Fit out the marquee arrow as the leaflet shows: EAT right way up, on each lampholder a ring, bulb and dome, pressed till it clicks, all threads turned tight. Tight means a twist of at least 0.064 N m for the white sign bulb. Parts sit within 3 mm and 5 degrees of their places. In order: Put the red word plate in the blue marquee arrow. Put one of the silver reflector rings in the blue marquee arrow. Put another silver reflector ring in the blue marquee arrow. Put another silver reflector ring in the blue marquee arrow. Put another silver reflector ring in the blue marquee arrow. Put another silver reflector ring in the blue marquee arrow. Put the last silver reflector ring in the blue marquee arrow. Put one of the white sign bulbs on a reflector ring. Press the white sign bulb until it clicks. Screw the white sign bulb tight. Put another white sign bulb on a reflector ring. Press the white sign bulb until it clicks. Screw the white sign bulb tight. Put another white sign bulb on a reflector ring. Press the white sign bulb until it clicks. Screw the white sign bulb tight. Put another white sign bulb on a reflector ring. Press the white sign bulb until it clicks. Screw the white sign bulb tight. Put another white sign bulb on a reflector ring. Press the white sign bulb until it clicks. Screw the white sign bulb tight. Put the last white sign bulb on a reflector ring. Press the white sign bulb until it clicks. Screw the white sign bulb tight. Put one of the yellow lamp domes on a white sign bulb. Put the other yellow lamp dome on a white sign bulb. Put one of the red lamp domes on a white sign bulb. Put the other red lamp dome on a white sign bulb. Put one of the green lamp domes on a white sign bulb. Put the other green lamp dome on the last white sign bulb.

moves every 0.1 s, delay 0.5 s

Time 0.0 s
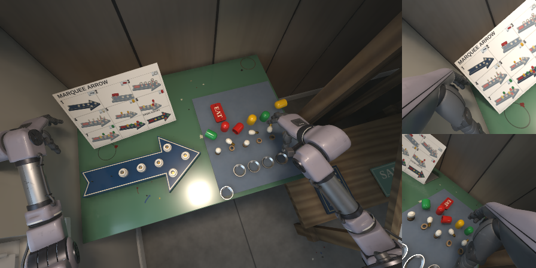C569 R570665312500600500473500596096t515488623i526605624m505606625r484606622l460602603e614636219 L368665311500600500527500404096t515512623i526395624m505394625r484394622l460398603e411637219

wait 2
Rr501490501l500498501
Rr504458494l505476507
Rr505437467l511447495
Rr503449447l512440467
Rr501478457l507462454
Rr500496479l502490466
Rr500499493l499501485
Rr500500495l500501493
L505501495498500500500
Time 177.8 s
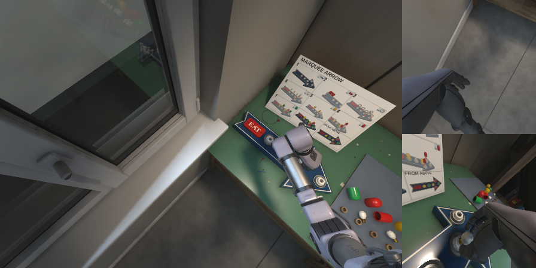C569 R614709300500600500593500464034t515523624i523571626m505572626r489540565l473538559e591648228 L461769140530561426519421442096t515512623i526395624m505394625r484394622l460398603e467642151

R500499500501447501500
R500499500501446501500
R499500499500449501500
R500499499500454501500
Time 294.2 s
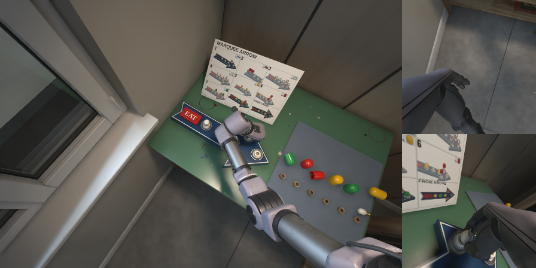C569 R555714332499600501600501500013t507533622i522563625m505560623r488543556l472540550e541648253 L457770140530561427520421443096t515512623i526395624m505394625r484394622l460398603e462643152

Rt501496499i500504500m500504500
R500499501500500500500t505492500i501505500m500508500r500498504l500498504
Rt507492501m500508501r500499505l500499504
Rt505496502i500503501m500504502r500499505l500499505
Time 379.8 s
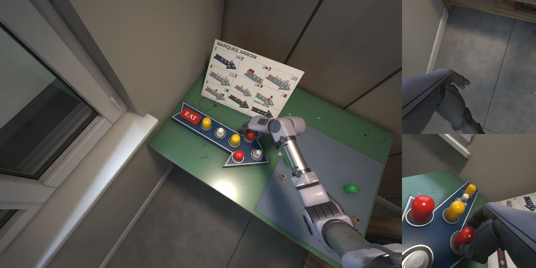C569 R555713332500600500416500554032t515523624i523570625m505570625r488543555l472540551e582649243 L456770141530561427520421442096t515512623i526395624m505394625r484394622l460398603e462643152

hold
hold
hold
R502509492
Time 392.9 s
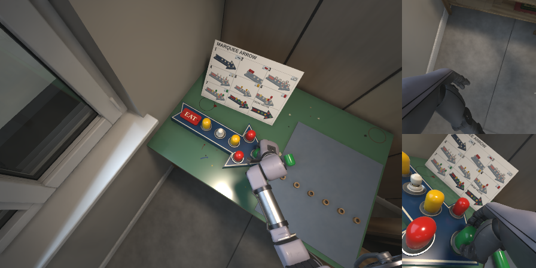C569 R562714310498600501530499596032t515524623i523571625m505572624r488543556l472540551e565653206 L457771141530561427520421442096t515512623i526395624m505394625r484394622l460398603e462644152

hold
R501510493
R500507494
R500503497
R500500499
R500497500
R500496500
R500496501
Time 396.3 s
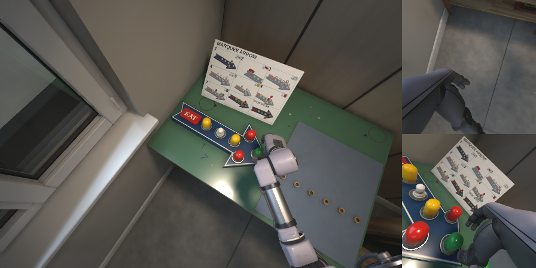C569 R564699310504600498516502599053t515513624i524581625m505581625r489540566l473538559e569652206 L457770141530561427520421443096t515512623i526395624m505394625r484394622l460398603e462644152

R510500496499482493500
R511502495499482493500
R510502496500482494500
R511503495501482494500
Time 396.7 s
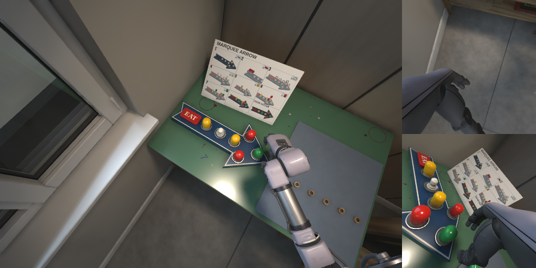C569 R569697308514599497490504599053t515513624i524581625m505581625r489540566l473538559e579650206 L456770141530561427520421442096t515512623i526395624m505394625r484394622l460398603e462644152

R511503495501482494500
R511504495501482494500
R510504495502483494500
R511505495502483493500
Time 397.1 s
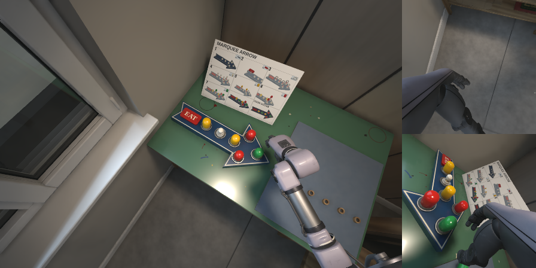C569 R574697306524597501464508593053t515513624i524581625m505581625r489540566l473538559e588647205 L456770141530561427520421442096t515512623i526395624m505394625r484394622l460398603e462644152

R511505495502482494500
R512505494503482494500
R512505494504482494500
R511505494503482494500
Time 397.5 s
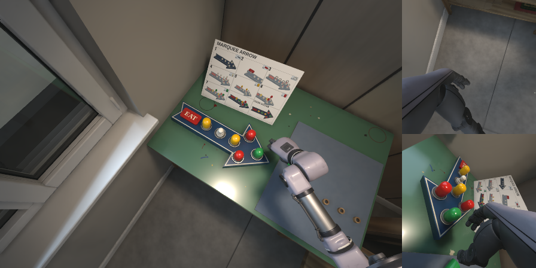C569 R578699305532594511441511580053t515513624i524581625m505581625r489540566l473538559e598642204 L457770141530561427520421442096t515512623i526395624m505394625r484394622l460398603e462644152

R512505495504482495500
R513506495504482495500
R512507494504482495500
R512508494505482495500
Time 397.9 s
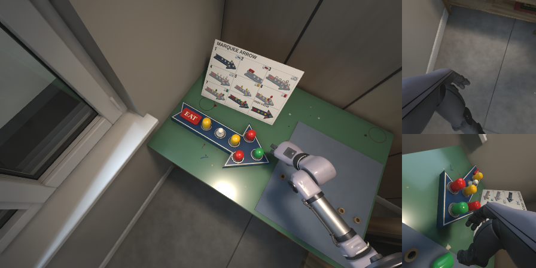C569 R583701303536590523423514563053t515513624i524581625m505581625r489540566l473538559e607636202 L457770141531561427520421442096t515512623i526395624m505394625r484394622l460398603e462644152

R513508494506483496500
R513509494506482496500
R513510494505482496500
R513511495506482497500
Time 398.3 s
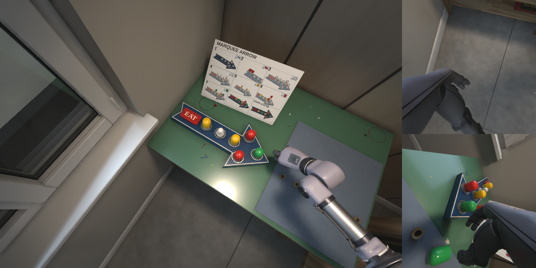C569 R589703301535585539410519541053t515513624i524581625m505581625r489540566l473538559e615629202 L457770141531561427520421442096t515512623i526395624m505394625r484394622l460398603e462644152

R514513494506482498500
R514515494506482497500
R513514495506483497500
R510513496505485498500
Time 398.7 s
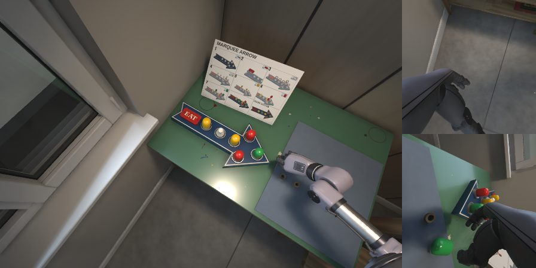C569 R594706299528579554404522517053t515513624i524581625m505581625r489540566l473538559e622622203 L457770141531561427520421443096t515512623i526395624m505394625r484394622l460398603e462643152

R508511498504489499500
R504508499502493500500
R501505499
R500503499
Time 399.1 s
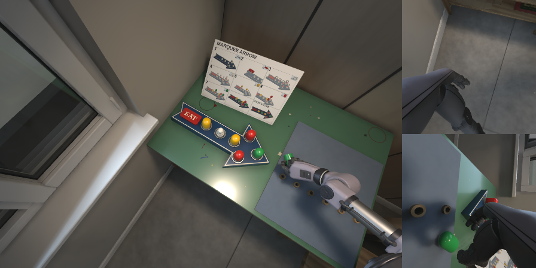C569 R599712297515573567404526494053t515513624i524581625m505581625r489540566l473538559e628616207 L457770141530561427520421442096t515512623i526395624m505394625r484394622l460398603e462644152

R500502500
R500501500
hold
hold
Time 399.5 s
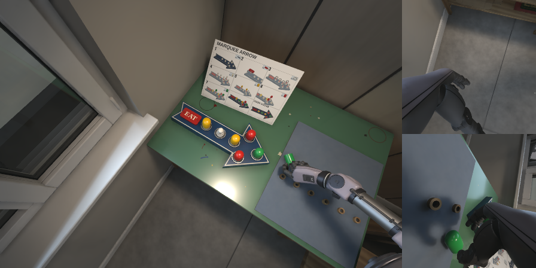C569 R602716296507569572406528482053t515513624i524581625m505581625r489540566l473538559e630615212 L456770141530561427520421442096t515512623i526395624m505394625r484394622l460398603e462644152

R501505503500499500500
R502510507500498500500
R502515511500498500500
R503518513500498500500
R502517512500498500500
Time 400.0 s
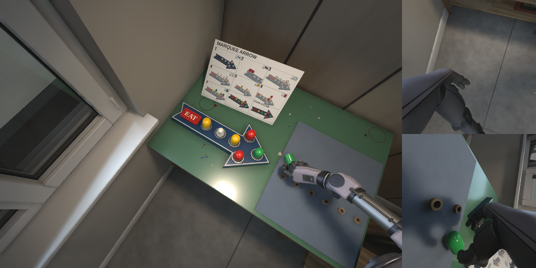C569 R602717296506569572406528482053t515513624i524581625m505581625r489540566l473538559e629616213 L457770141530561427520421442096t515512623i526395624m505394625r484394622l460398603e462644152

R501513509500498500500t500502500i500498500m500499500
R502509506t500506500i500495500m500495500
R502505504t500509500i499492500m500492500
Rt500511500i499490500m500490500
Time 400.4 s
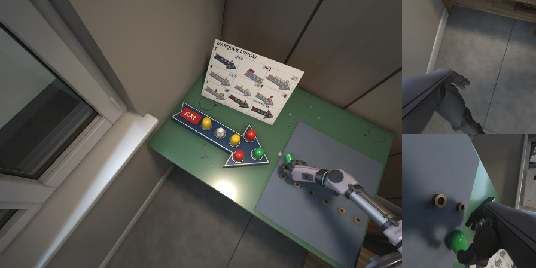C569 R602720299505569572406528480053t515513624i524581625m505581625r489540566l473538559e626620214 L457770141530561427520421442096t515512623i526395624m505394625r484394622l460398603e462643152

Rt500510500i499488500m500489500
Rt501501500i500499500m500499500
Rt502514497i500497499m500496498r500500498l500500499
Rt504528492i499491497m500491496r500500497l500500497
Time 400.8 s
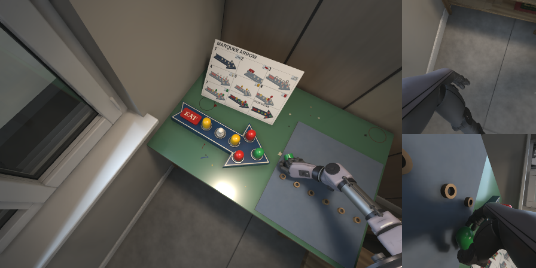C569 R603726303503569573406527478049t515515624i523579625m505579625r489540566l473538559e621627218 L456770141530561427520421442096t515512623i526395624m505394625r484394622l460398603e462643152

Rt504533489i499487497m500486495
R499499499t504531489i499486496r500500497
R499492499t504533488i499483495m500483494r500500497l500500498
R500483500t504529491i499484496m500484495l500500498
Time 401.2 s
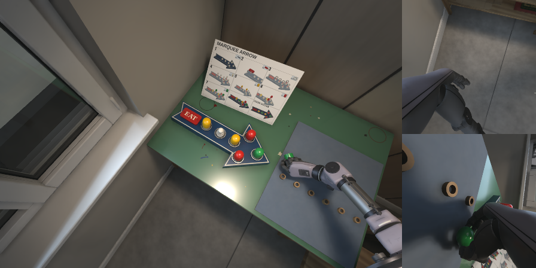C569 R603727304503569573406527478035t514520625i523571626m505570626r489540566l473538559e620628219 L457770141530561427520421442096t515512623i526395624m505394625r484394622l460398603e462644152

R499474502498501500500t503522494i499487497m500487496r500500497l500500498
R495468503497503500500l500501498
R487468506494505500500t503523493m500488496r500501497l500501498
R479470509490508501500l500501498
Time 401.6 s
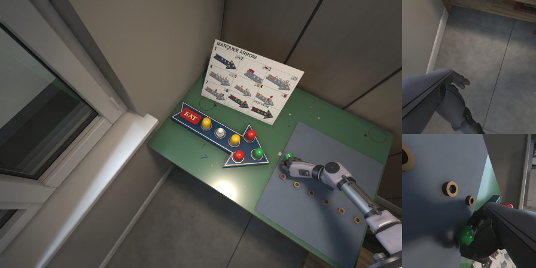C569 R603727303503569573407528478033t514524624i523572625m505571625r489540562l473538556e620628218 L457770141530561427520421442096t515512623i526395624m505394625r484394622l460398603e462644152

R474474512488511502500t503527492i499486497m500487496l500501498
R473477513487513501500t503530490i499485497m500485495r500501499
R472479513486513501500t503528491m500486495l500501499
R473482513486513502500t502525493i499487497m500487496r500501499l500501499
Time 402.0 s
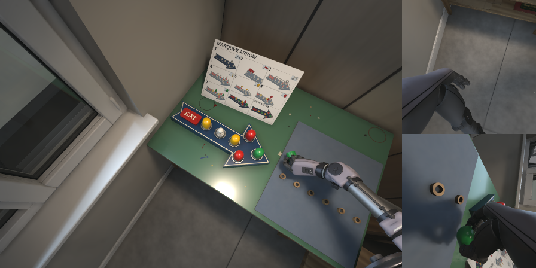C569 R602717304505571571406527479033t515523624i523572625m505571625r489540559l473538554e627619217 L457770141531561427520421443096t515512623i526395624m505394625r484394622l460398603e462644152

R473484514486514503500t502523493i499488497m500488496r500501499
R473486514486513504500
R474489513486513505500
R475490513487513505500
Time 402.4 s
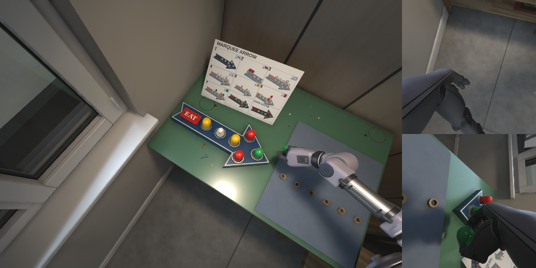C569 R592705308513582556403523488033t515524624i523572625m505571625r488541557l472539551e627619218 L457770141530561427520421443096t515512623i526395624m505394625r484394622l460398603e462643152

R474492513487513505500
R474493513487513505500
R474494513487513506500
R476494513488513507500
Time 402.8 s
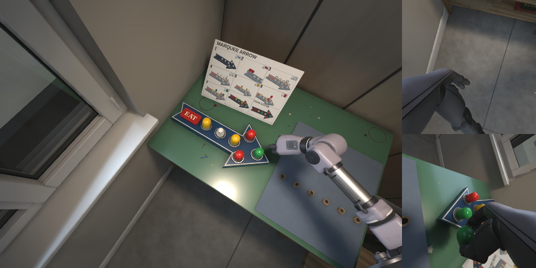C569 R581699313518592535402518503033t515523624i523572625m505571625r488543556l472540551e618630223 L456770141530561427520421442096t515512623i526395624m505394625r484394622l460398603e462643152

R475494513488513507500
R475495513488513507500
R476496512489513508500
R477496512489513508500
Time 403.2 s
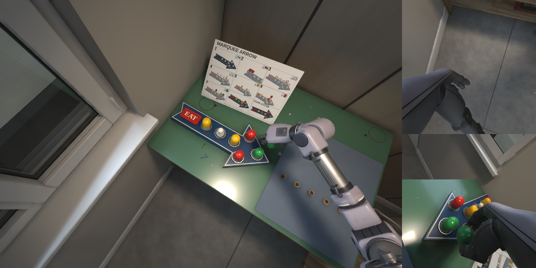C569 R570695317516598512403513519033t515523624i523572625m505571625r488543555l472540550e606640232 L456770141530561427520421442096t515512623i526395624m505394625r484394622l460398603e462643152

R477496512490513508500
R477497512490514509500
R477498511490514509500
R477500511490513509500
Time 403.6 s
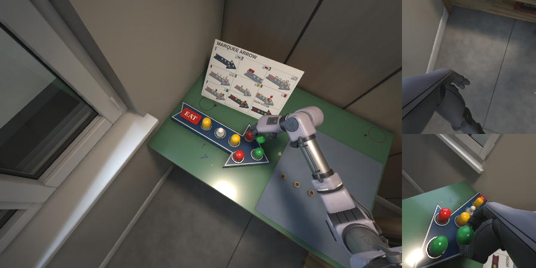C569 R559693322506600492407508536033t515523624i523572625m505571625r488543555l472540550e594645241 L456770141530561427520421442096t515512623i526395624m505394625r484394622l460398603e462643152

R476501512491513510500
R477503511492514510500
R478505510492514510500
R477507510492514511500
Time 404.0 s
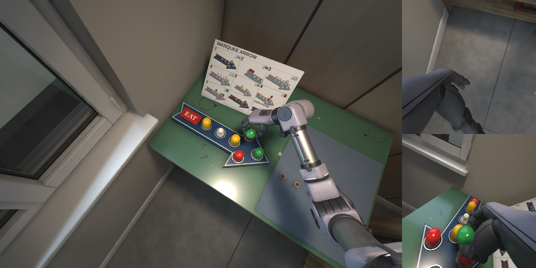C569 R548691327490597476415504553033t515523624i523572625m505571625r488543555l472540550e587646248 L456770141530561427520421442096t515512623i526395624m505394625r484394622l460398603e462643152

R478509511493514511500
R479511510493514511500t503527492i499487497m500487496
R480512509494513510500t503530490i499485497m500485495
R482512508495511509500t504533488i499483496m500483494
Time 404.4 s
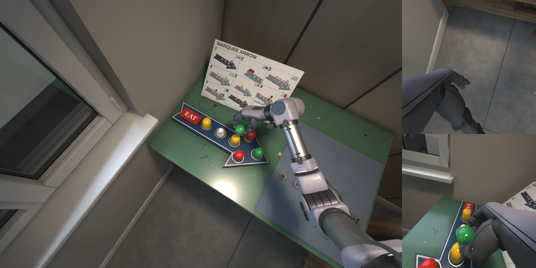C569 R537692331471590467427502568033t515523624i523572625m505571625r488543555l472540550e580647252 L457770141530561427520421442096t515512623i526395624m505394625r484394622l460398603e462643152

R487511505497508506500
R493508502499504503500
R497505501t503530490i499485496m500485494
R500503501500501500500t502523493i499488497m500488496
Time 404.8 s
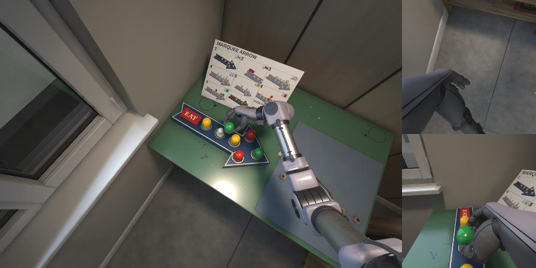C569 R527695335450579465443500582033t515523624i523572625m505571625r488543555l472540550e574647253 L457770141530561427520421442096t515512623i526395624m505394625r484394622l460398603e462644152

hold
Rt503524493
R500500500i499489497
hold
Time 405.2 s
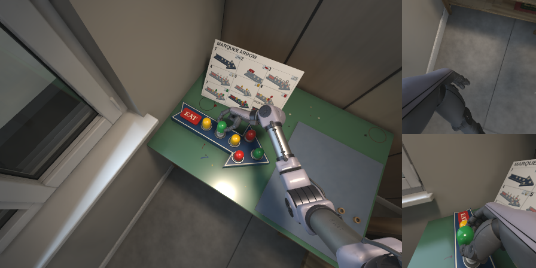C569 R520699338438572467453500588032t514524624i523572625m505570625r488543555l472540550e571648254 L457770141530561427520421442096t515512623i526395624m505394625r484394622l460398603e462643152

hold
R500506500
R501512500501500500500
R501518500502500500500
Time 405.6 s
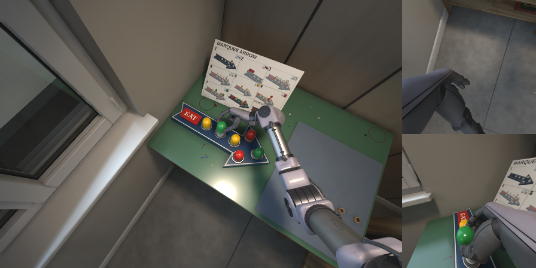C569 R520700338438571468454500589033t514523624i523572625m505570625r488543555l472540550e570648254 L457770141530561427520421442096t515512623i526395624m505394625r484394622l460398603e462643152

R501521500502500500500
R501519500t503526492i499488497
R501515500501500500500t503529491i499486497m500486495
R501512499t503527492i499487497m500487495
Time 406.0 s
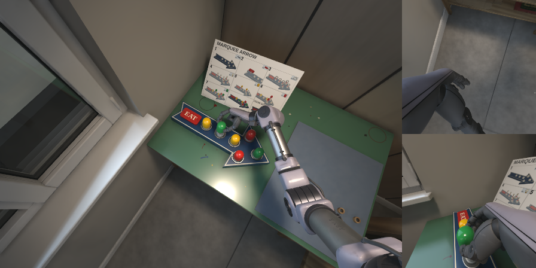C569 R520702338438572468454500589033t514523624i523572625m505570625r488543555l472540550e570648254 L457770141530561427520421442096t515512623i526395624m505394625r484394622l460398603e462644152

R501510499t503524493i499489498m500488496
R501508498
R502507497
R503509495t501527492i499486497m500487496
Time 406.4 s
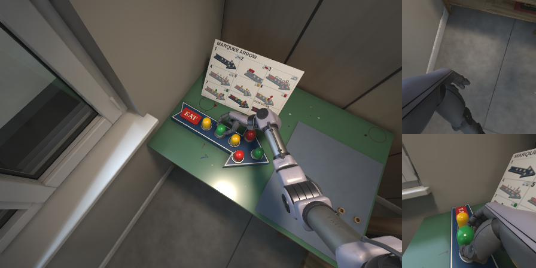C569 R521710338438572469454498588033t514523624i523572625m505570625r488543555l472540550e568647257 L456770141530561427520421442096t515512623i526395624m505394625r484394622l460398603e462643152

R503510493t501530490i499484496m500485494
R503511492t501533489i499482496m500483494
R503512492
Rt502532488i499482495
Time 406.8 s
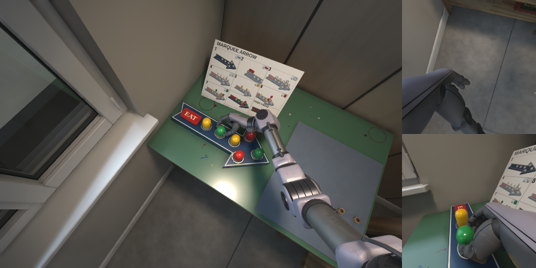C569 R521713338438572470454496588033t516523624i523572625m505570625r488543555l472540550e568646258 L457770141530561427520421442096t515512623i526395624m505394625r484394622l460398603e462644152

Rm500483494
hold
hold
R502509494
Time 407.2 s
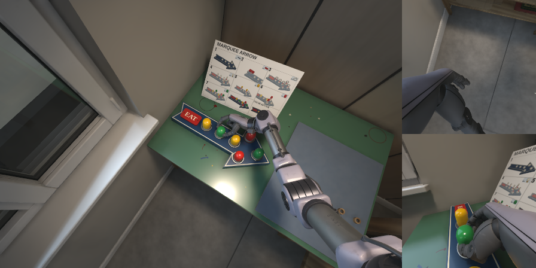C569 R521714338437572471454495588032t516524624i523573625m505571625r488543555l472540550e568646258 L456771141530561427520421442096t515512623i526395624m505394625r484394622l460398603e462644152

R501507495
R500503497
R499499499
R499497500
R499496500
R499496500t503525492i499486497m500487495
Rt504526492m500486495
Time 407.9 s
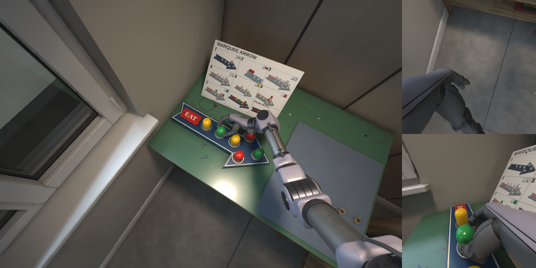C569 R521714338437572471453495588032t517524624i523573625m505571625r488543555l472540550e568646258 L456771141530561427520421442096t515512623i526395624m505394625r484394622l460398603e462644152

Rt505529490i499484496m500484494
R499497501t505532488i498482495m500483493
Rt504525492i499486497m500487495
R499498501t501509498i500496499m500496499
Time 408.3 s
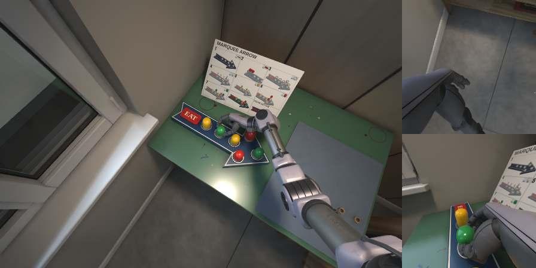C569 R521713338438572470454497589032t515524624i523573625m505571625r488543555l472540550e568647258 L457770141530561427520421443096t515512623i526395624m505394625r484394622l460398603e462643152

R499500501t500499500i500501500m500501500
hold
Ri500501500m500501500
Rt500501500i500502500m500501500
Rt500499500i500503500m500503500
Rt501493500i501506500m500507500r500499503l500499502
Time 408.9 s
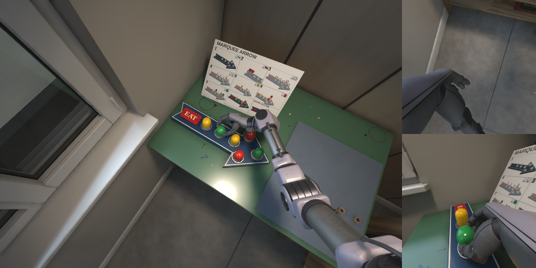C569 R521713338438573470454497589033t515524624i523573625m505571625r488543555l472540550e567646258 L457770141530561427520421443096t515512623i526395624m505394625r484394622l460398603e462643152

Rt501490500i501507500m500508500r500499505l500499504
Rt501492500i500505500m500505500r500499506l500499504
Rt500497500i500501500r500499506l500499505
R500498500t500501500i500499500r500499505l500499504
R500493500r500499504l500499504
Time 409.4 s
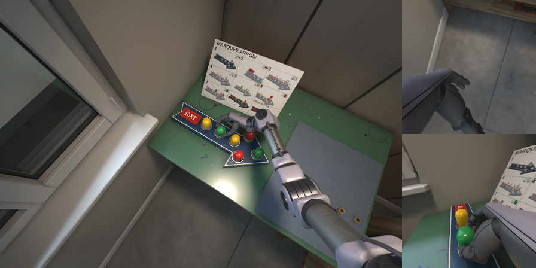C569 R521713338438572470454497588039t514521624i523575625m505573625r488543555l472540550e567646259 L457770141530561427520421442096t515512623i526395624m505394625r484394622l460398603e462643152

R500485498
R500475495501500498500
R499469490502500496500
R497466480503500492500
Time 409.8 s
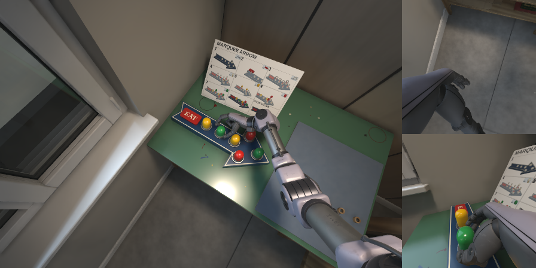C569 R521713338438572470454497588054t515512624i524582625m505581625r488541562l473539555e567646259 L457770141530561427520421442096t515512623i526395624m505394625r484394622l460398603e462644152

R495466471505500488500t500497500i500503500m500503500
R493465467506499486500t500494500i501506500m500506500
R493465466506499486500t500490500i501509500m500509500
R494465466506500486500t500489500i501510500m500511500
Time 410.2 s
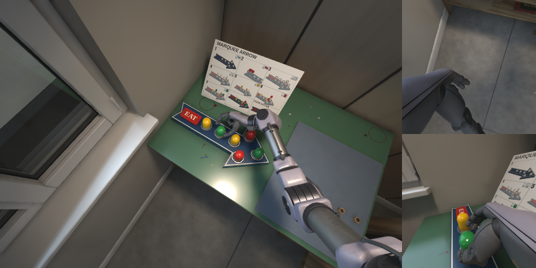C569 R521707338439573470454497589052t515513624i524581625m505581625r489540566l473538559e569648254 L457770141530561427520421442096t515512623i526395624m505394625r484394622l460398603e462644152

R495467467506500486500t500488500i501511500m500511500
R495472472504500488500t500489500i501511500m500511500
R496479479503500491500t500489499m500511500
R498490490t500491499i500505500m500509500
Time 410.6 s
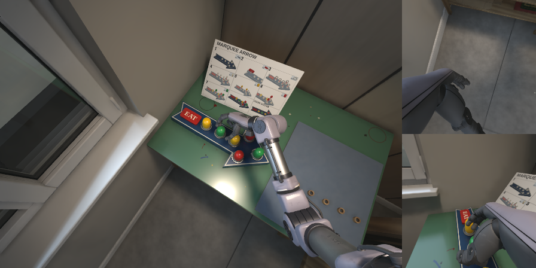C569 R519692327452584476453498588057t515511624i524583625m505583625r489540566l473538559e568653237 L457770141530561427520421443096t515512623i526395624m505394625r484394622l460398603e462643152

R500497496500499498500i501505499m500506500
hold
hold
hold
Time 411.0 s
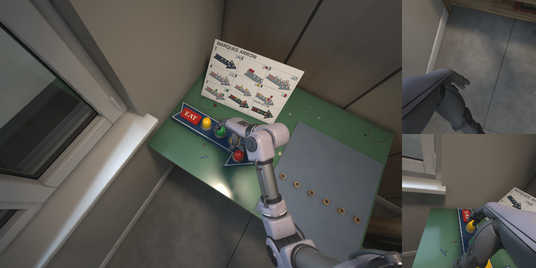C569 R518678313469594485454499589086t515496624i525598626m505597625r489540566l473538559e553655223 L456770141530561427520421443096t515512623i526395624m505394625r484394622l460398603e462643152

hold
hold
hold
hold
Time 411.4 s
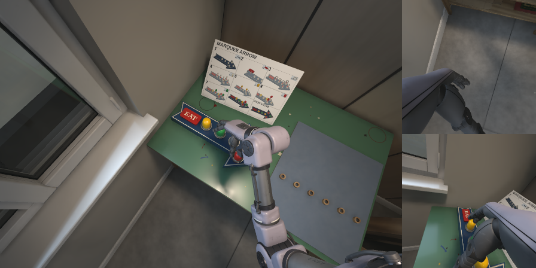C569 R518675311473595486454500589096t515487623i526605625m505606626r489540566l473538559e548654220 L457770141530561427520421442096t515512623i526395624m505394625r484394622l460398603e462644152

hold
hold
hold
hold
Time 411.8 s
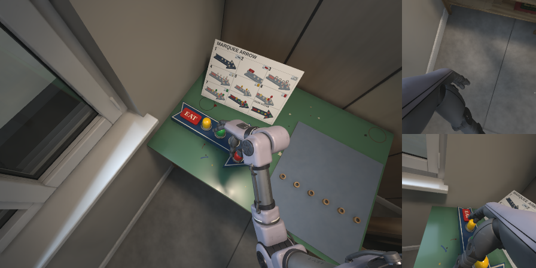C569 R518675311473595486454500589096t515487623i526605625m505606626r489540566l473538559e548654220 L457770141530561427520421442096t515512623i526395624m505394625r484394622l460398603e462644152

hold
hold
hold
hold
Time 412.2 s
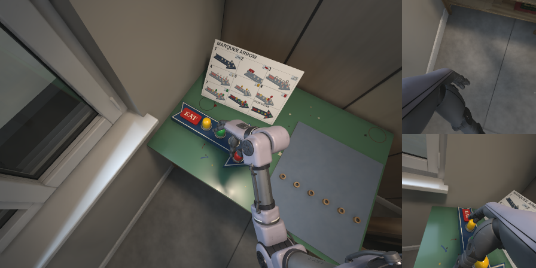C569 R518675311473595486454500589096t515487623i526605625m505606626r489540566l473538559e548654220 L457770141530561427520421442096t515512623i526395624m505394625r484394622l460398603e462644152

done
